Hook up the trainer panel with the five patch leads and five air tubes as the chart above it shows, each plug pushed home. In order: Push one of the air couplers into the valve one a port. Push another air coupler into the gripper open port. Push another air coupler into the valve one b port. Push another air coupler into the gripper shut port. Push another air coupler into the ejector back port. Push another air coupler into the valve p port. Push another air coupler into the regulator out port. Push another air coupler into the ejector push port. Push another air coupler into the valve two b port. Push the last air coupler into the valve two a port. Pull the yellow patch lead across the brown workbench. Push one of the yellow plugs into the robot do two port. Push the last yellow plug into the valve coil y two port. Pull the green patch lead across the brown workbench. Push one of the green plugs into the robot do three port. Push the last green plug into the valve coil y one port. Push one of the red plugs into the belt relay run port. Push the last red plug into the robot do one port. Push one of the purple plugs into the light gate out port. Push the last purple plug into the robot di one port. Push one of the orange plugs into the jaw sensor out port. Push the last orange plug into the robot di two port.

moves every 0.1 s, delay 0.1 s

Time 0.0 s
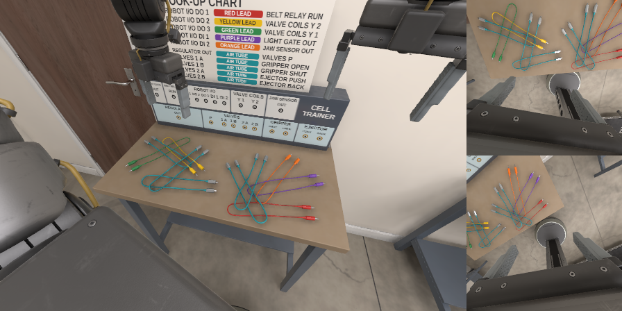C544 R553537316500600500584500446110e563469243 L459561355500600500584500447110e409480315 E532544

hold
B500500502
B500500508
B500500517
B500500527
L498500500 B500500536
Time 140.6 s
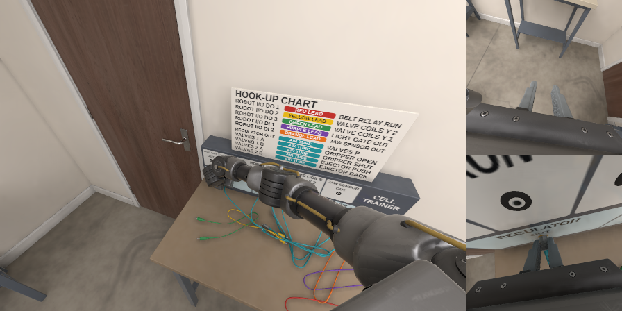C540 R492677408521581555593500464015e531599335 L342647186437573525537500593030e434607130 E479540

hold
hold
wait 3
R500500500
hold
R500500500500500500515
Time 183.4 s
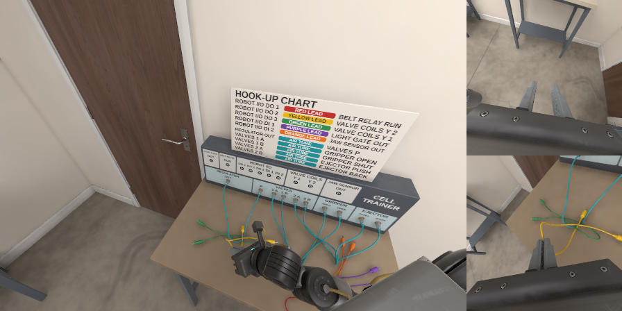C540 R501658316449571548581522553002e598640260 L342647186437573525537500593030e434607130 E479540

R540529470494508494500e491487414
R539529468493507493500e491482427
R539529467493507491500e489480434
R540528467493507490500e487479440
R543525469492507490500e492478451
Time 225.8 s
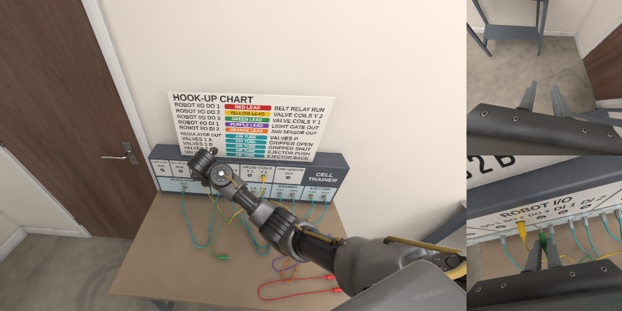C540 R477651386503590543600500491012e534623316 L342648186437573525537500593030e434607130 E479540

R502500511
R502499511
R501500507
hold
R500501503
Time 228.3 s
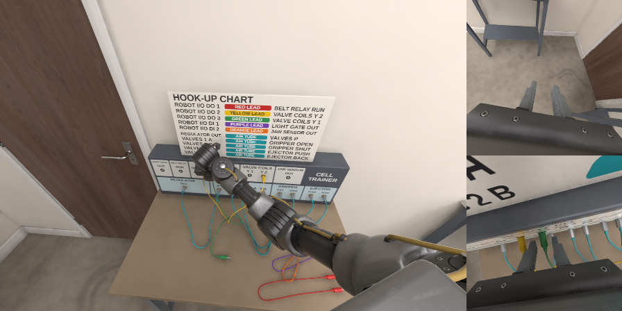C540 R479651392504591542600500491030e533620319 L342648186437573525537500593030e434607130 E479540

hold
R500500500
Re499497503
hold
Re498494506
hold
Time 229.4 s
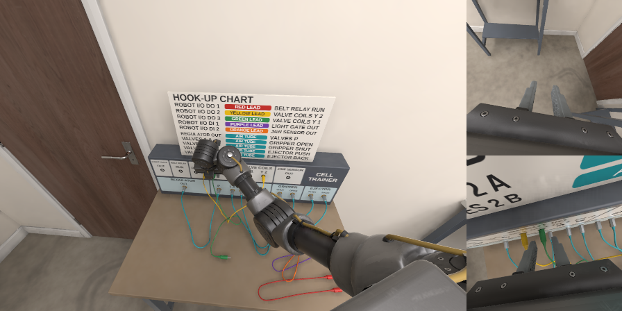C540 R480644389503590543600500492030e530619319 L342655186437573526538500593030e438615136 E479540

R558485484510499502500 L502521500
R562491483515498503500
R561493482518497504500
R557493483521496504500e565530465
R552492485522495504500e582518475
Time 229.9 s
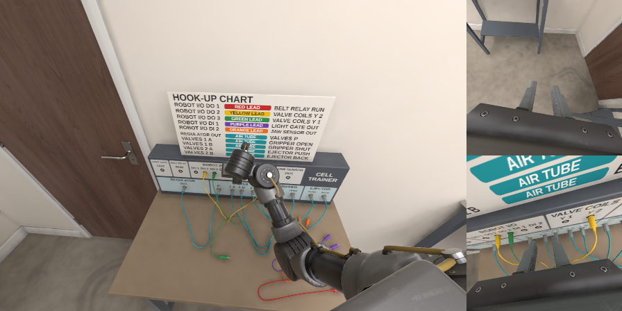C540 R506637382496579561600507496030e544634304 L342662186437573525537500593030e442622143 E479540

R546492487521495503500e600500492
R533495490515496502500e584489503
R521498494508497501500e553488505
R510500496503498500500e527492502
R507499497502498500500e522492502
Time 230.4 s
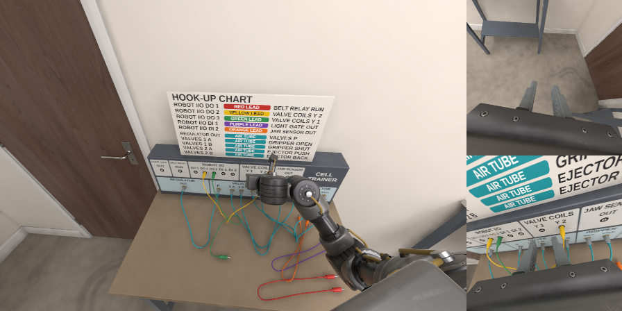C540 R522634377490561579599511505030e579636300 L342662186437573525537500593030e442622143 E479540

R507499496502498500500e523490505
R510499497502499500500e524488507
R509499497502498500500e526483512
R508498498503498500500e529476518
R508499498e532469522
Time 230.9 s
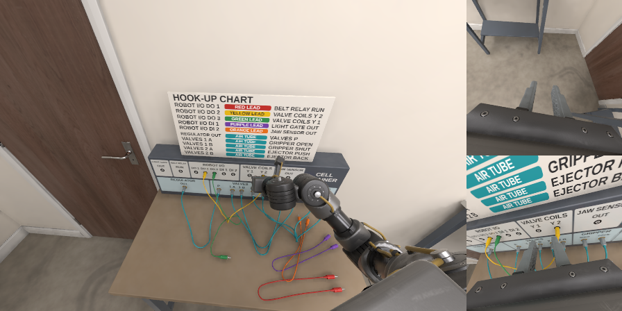C540 R527634375488558581599510508030e591630302 L342663186437573525537500593030e442622143 E479540

R500497497503497500500e529459533
R493496495503496501500e524442547
R502498496502497500500e523427554
R528503496499499498500e531423538
R552504489495498494500e549435507
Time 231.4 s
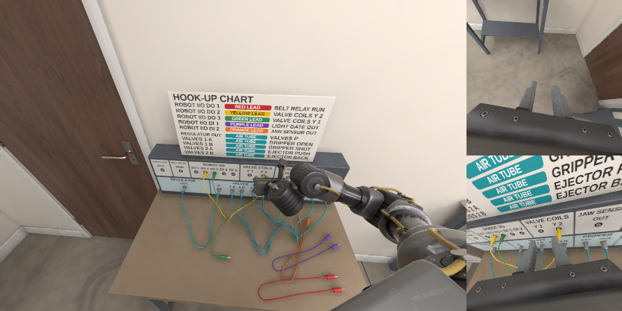C540 R528632373484553583599510512030e604608320 L342663186437573525537500593030e443622143 E479540

R560503481491495492500e557450484
R557502477486492492500e550454478
R548506479485493493500e539461479
R535516485487495494500
R521521491491497496500
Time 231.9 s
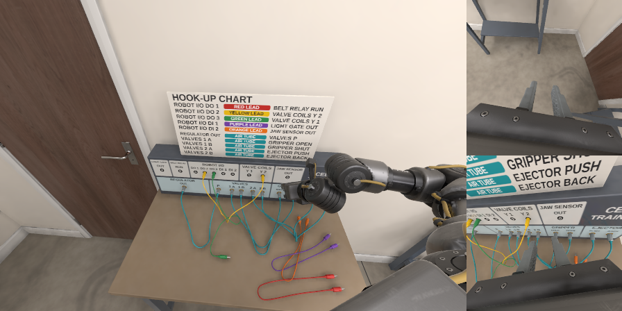C540 R552634365485568571598501520030e625582317 L342662186437573525537500593030e442622144 E479540

R509515497495498498500
hold
hold
hold
hold
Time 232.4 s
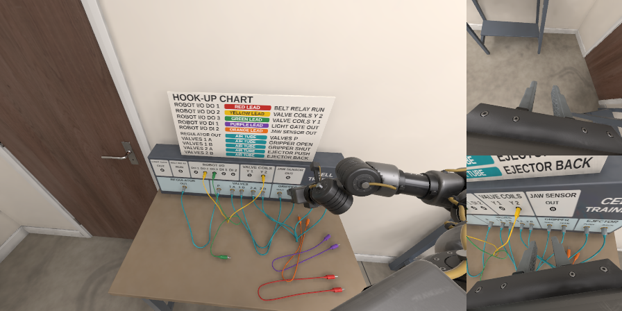C540 R557639363485573567598500522030e631579312 L342662186437573525537500593030e442622143 E479540

hold
hold
R500500499 L500499499
hold
hold
R499500500
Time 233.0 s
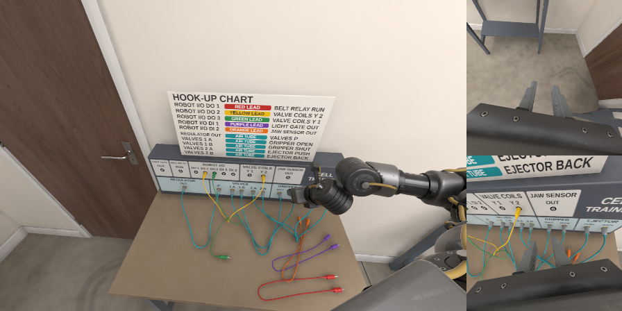C540 R556639363485573567598500522030e631579312 L342662186437573525537500593030e442622143 E479540

hold
hold
B500500496
B500500488
B500500476
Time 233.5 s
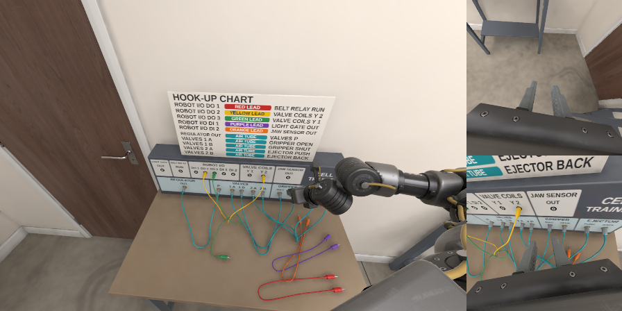C540 R556639363485573567598500522030e631579312 L342662186437573525537500593030e442622143 E479540

R501500500 L500500501 B500500466
B500500456
R502500499 L500500501 B500500447
B500500438
L500500501 B500500431
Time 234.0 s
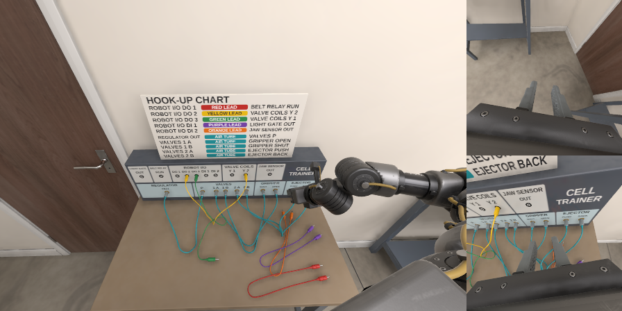C540 R557639363485573567598500522030e631579311 L342662186437573525537500593030e442622143 E479540

B500500425
R501500500 B500500421
B500500417
L500500500 B500500415
B500500416
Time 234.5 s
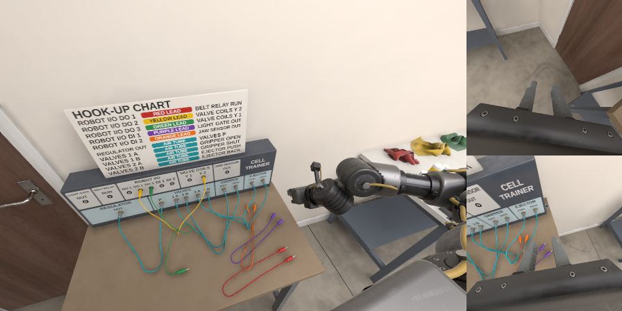C540 R557639363485573567598500522030e632579311 L342662187437573525537500593030e442622143 E479540

B500500417
B500500418
B500500422
B500500428
B500500435
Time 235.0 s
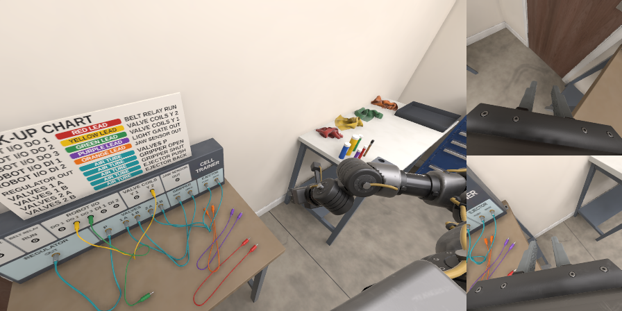C540 R557639363485573567598500522030e632579311 L342662187437573525537500593030e442622143 E479540

B500500442
R499500500 L500500499 B500500451
B500500461
B500500471
R499500500 L500500499 B500500481
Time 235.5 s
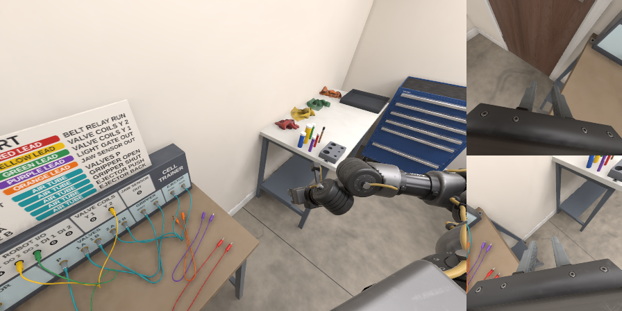C540 R557639363485573567598500522030e632579311 L342662187437573525537500593030e442622143 E479540

hold
R498500501 L500500498
hold
hold
hold
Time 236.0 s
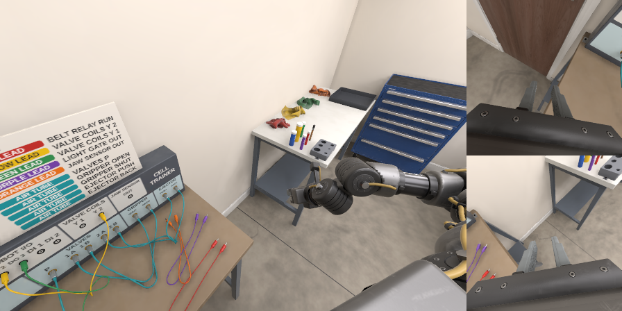C540 R556639363485573567598500522030e631579312 L342662186437573525537500593030e442622143 E479540

hold
E509500
E532500
E565500
E597500
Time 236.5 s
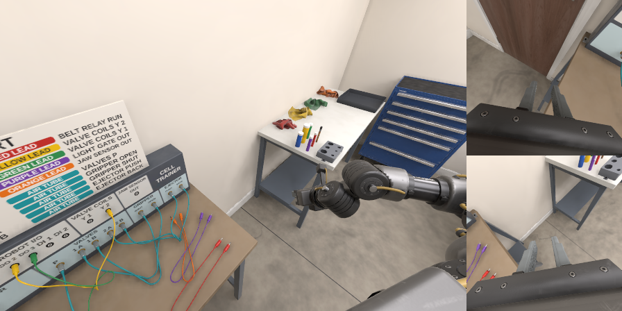C540 R565639359489573567599500516030e636579303 L339662196438573529543500590030e437622147 E482540

E615500
E614500
E593500
E558500
hold
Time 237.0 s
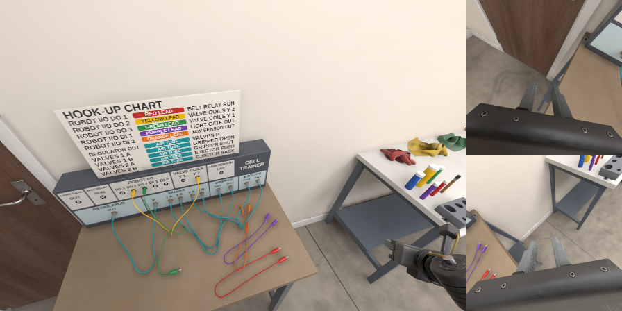C540 R622639308525573564593500463030e656579224 L346662282462573556583500556030e405622190 E513540

hold
hold
hold
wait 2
Le502503502
Le510514511
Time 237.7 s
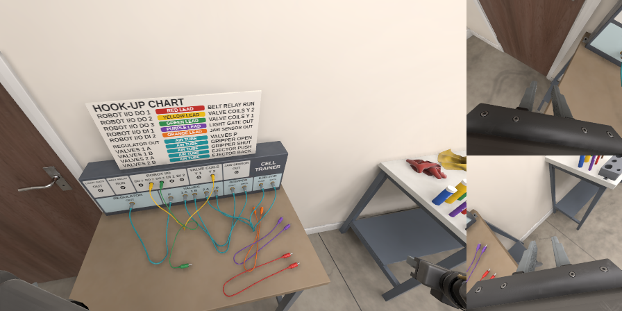C540 R627639300529573562591500458030e655579214 L349662291465573559586500551030e403622195 E516540

Le518524521
Le522530530
Le521529534
Le519528537
Le516525539
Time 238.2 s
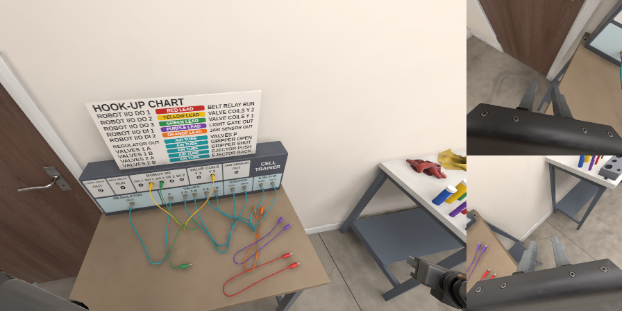C540 R627639300529573562591500458030e655579214 L349662291465573559586500551030e410632205 E516540

Le513522541
Le509515531
hold
hold
hold
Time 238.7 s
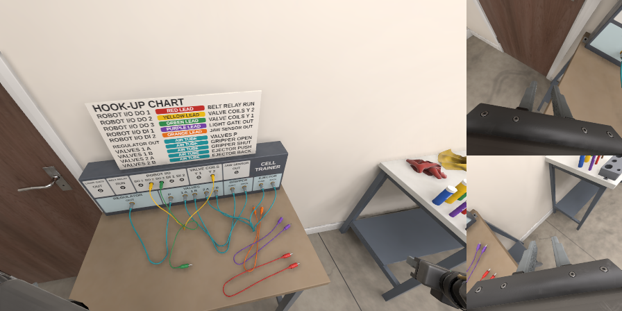C540 R627639300529573562591500458030e655579214 L349662291465573559586500551030e416641220 E516540

L500513500e508501496
L500527500e516501491
L501538500e521502491
L500537499e521503498
L500525499
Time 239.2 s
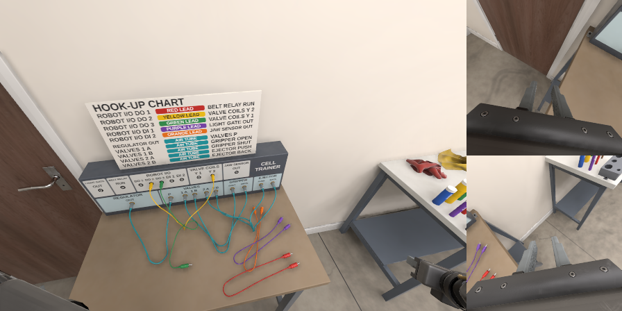C540 R627639300529573562591500458030e655579214 L349672291466573559586500550030e420641218 E516540

hold
hold
L500500500
hold
Le496496491
Le489489477
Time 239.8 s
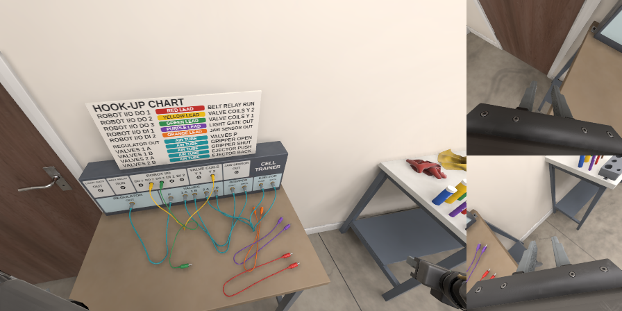C540 R627639300529573562591500458030e655579214 L349677291465573559586500551030e424642219 E516540

Le482481465
Le477476461
Le474472463
Le471471466
Le469469470
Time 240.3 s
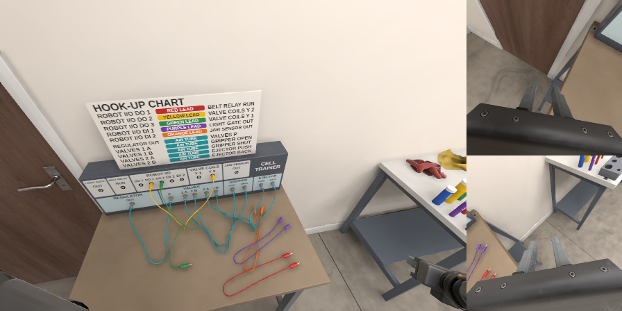C540 R627639301529573562591500458030e655579214 L349677291465573558586500551030e416634205 E516540

L500500500e466467474
Le469469480
hold
Le492491495
hold
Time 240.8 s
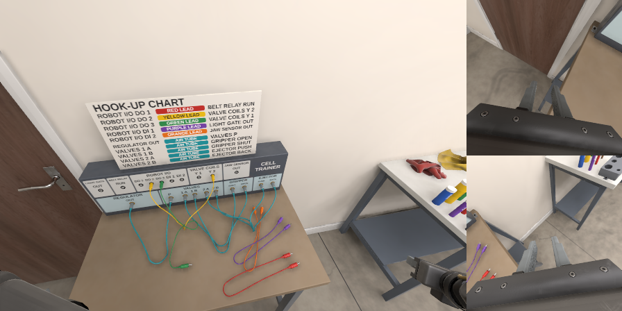C540 R627639301529573562591500458030e655579214 L349677291465573559586500551030e402620194 E516540

hold
hold
L515500504500504500500
L531499509499509500500
L547498514499515499500
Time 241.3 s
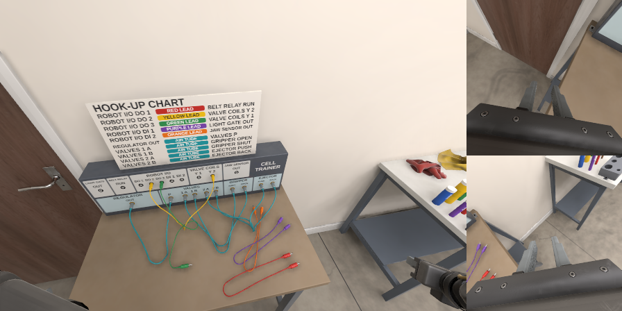C540 R627639301529573562591500458030e655579214 L352677292467573560588500548030e402619193 E516540

L555497516498519499500
L559498517498523499500
L561498518498525499500
L559498517498527499500
L558498516497528500500
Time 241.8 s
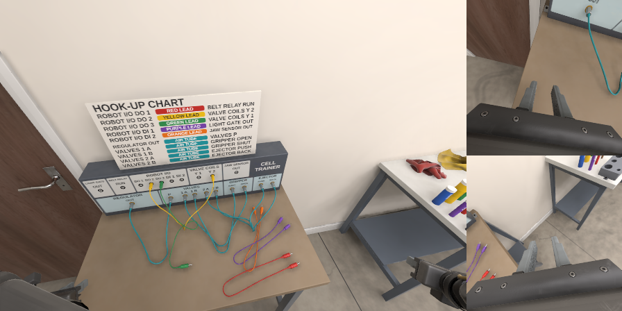C540 R627639301529573562591500458030e655579214 L378676300489575565599500516030e401619193 E516540

L556499515497529500500
L557498515497530500500
L556498514497530500500
L555498513497530500500
L555499513497529500500
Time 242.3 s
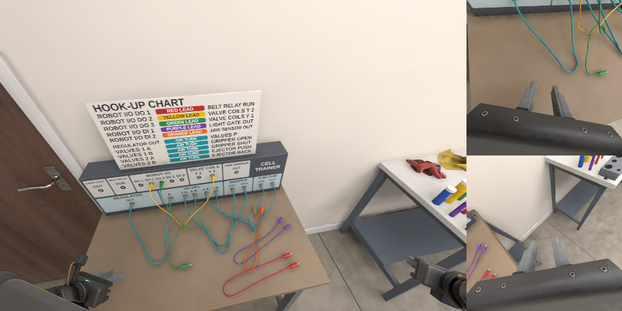C540 R627639301529573562591500458030e655579214 L405675306518579559595501470030e390618201 E516540

L555498513498529500500
L557498513498529501500e479512555
L557498513498528501500e484514561
L557497514498526502500e490515567
L555498513498524502500
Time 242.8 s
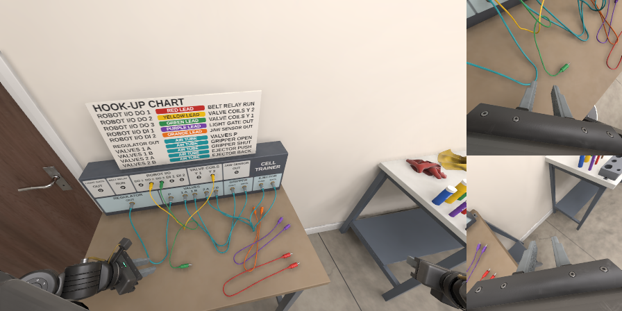C540 R627639300529573562591500458030e655579214 L432674312541581542571500430030e379622224 E516540

L551501513498520501500
L544506511499516501500
L532512508499511500500
L519517504500507500500
L508514501
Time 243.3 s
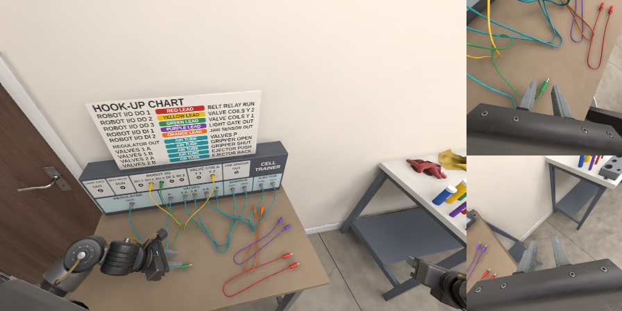C540 R627639300529573562591500458030e655579214 L452677317549583528550500413030e382630249 E516540

L502506500500501500500
hold
hold
hold
L499509500
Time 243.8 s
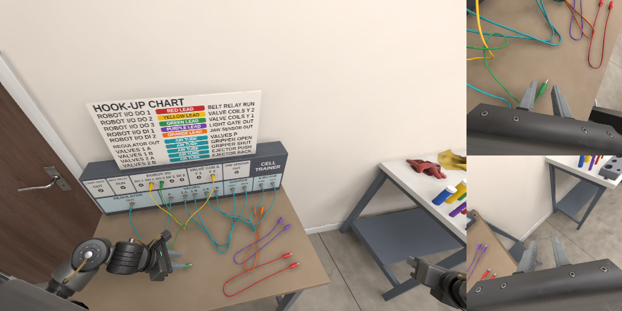C540 R627639300529573562591500458030e655579214 L454680317549583527548500412030e384632249 E516540

L498519499500499500500
L498525498
L498523499
L499520500500499500500
L499516500
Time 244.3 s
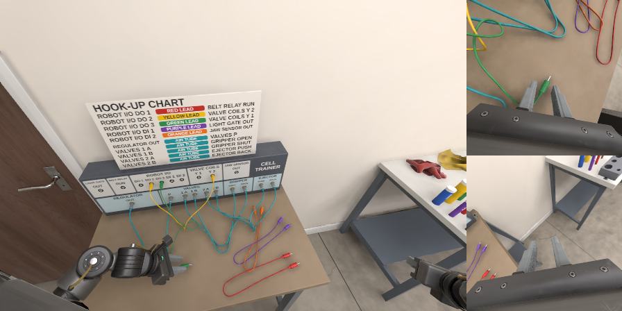C540 R627639301529573562591500458030e655579214 L453688317549583527549500413030e388634245 E516540

L500509500
hold
hold
hold
L500500500500500500470
hold
